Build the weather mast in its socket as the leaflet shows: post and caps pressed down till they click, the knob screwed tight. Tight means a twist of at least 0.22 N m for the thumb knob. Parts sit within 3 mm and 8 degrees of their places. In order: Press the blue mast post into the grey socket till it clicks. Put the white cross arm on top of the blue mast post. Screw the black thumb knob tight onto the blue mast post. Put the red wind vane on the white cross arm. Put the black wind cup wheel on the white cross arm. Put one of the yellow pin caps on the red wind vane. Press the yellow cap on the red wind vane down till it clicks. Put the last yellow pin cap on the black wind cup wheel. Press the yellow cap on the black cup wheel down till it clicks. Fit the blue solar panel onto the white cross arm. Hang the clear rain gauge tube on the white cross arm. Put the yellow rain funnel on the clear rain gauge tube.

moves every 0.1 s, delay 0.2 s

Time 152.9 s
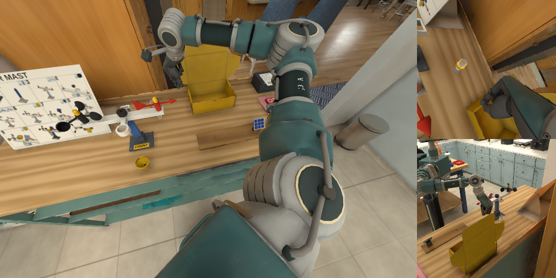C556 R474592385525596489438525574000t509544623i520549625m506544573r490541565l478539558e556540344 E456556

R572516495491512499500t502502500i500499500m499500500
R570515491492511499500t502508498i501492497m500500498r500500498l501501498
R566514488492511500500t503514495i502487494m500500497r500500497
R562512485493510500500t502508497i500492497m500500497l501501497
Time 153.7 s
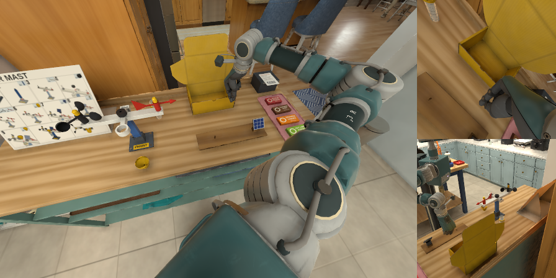C556 R531604378517590461464543583000t510548621i521545624m506544568r490541561l479540555e592552319 E456556

R536503483496507500500t502495502m500500504r500500503l500500503e517499476
R530503484497506499500t502496501m500500504r500500504l500499503e514497478
R524502486498504499500t502495501i500505501m500500503r500500503l500499503e511500481
R518500489498503500500m500500502r500500502
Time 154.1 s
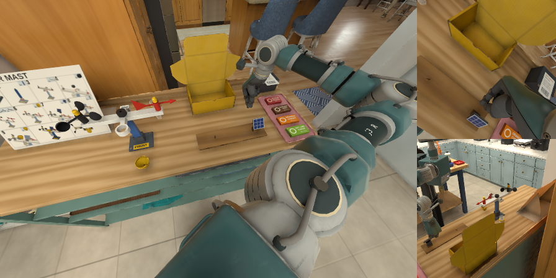C556 R547606371513588454472548584000t509546622i520547624m506544571r490541563l478540557e600552308 E456556

R512500492t503497501i501504501
R506500495499501500500t502498501i501504501
Rm500500499l501500499
R500500499r500500499
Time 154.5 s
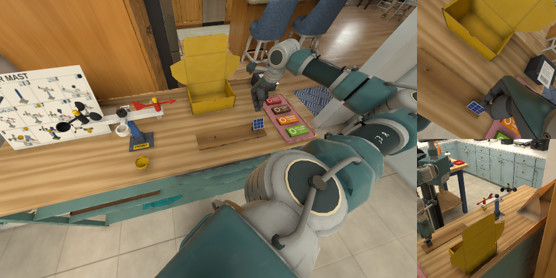C556 R553606368512587452475549583000t509545622i520545624m506544573r490541565l478539559e603553303 E456556

hold
Ri501505502
hold
R499499499
hold
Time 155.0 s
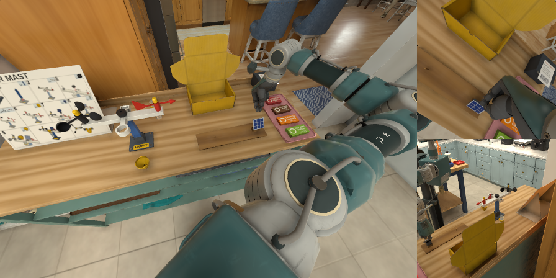C556 R554606368512587452475550583000t509545622i521547625m506544572r490541564l479539558e603553303 E456556

Rt502501500i500499500m500500499r500500499l500501499
R500500498t502504499i501495499
R500506495501501499500t502499500i500500499
R501513492t501488502i498511502m500500502r500500502l500500501
R502515491t501481501i497520502m500500503l500500502
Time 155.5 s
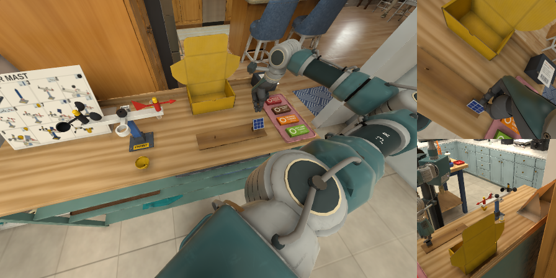C556 R554607367512587452476549584000t510545622i522547624m506544571r490541563l479540557e603553302 E456556

R501513492t502483501i498522502
R500507495i498513499r500500501
Rt501496500l500499501
Rt502499500i498501499
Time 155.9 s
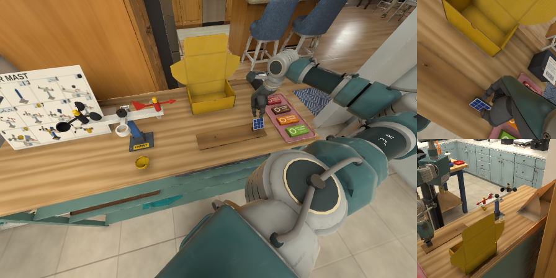C556 R554613364512587452476549584014t512527623i519567627m506544574r490541565l479540559e604553300 E456556

Rt502500501
Ri498499500
hold
hold
Rt501500500i499500500
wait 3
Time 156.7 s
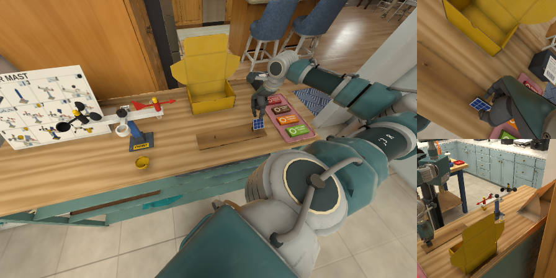C556 R554613364512587452476549584015t514526624i516568626m506544574r490540566l478539560e604553300 E456556

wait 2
R502506499
R505513499501501500500
R506517497
R505517494500501499500t501503500i500495500
R502514493t501505500i500493500
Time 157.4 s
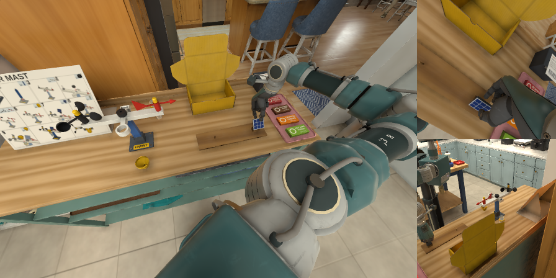C556 R556617364512587453477548584015t514526624i516568626m506544574r490540566l478539560e605553299 E456556

R500511494i500493499
R500506496t500504500i500493499
Rt500504500i501494500
Rt500501500i500499500
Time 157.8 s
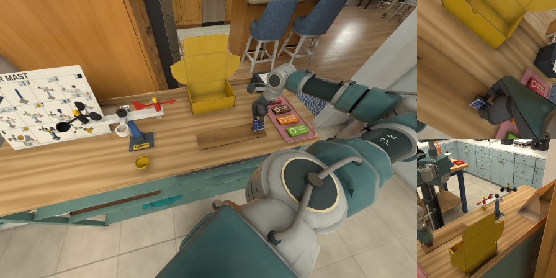C556 R557622362512587453477549584007t515530624i516560625m506544574r490540566l478539560e605552298 E456556

Rt500505498i500497498m500500499l501500499
Rt501510497i501493497m500500497r500500497l501500497
Rt501512496i502490496
Rt501510497m500500497r500500497l501500497
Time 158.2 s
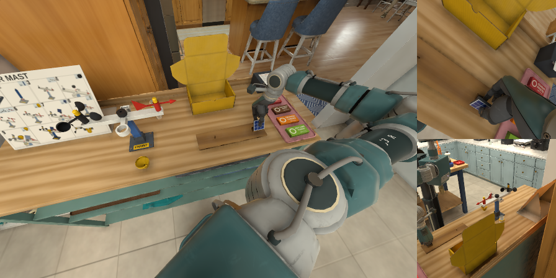C556 R557622362512587453477549584005t515531624i516559625m506544573r490540565l479539559e605552298 E456556

Rm500500497r500500497l501501497
Ri501492498m500500497
Rt500510497m500500497r500500497l500500498
Rm500500497r500500497l500500498
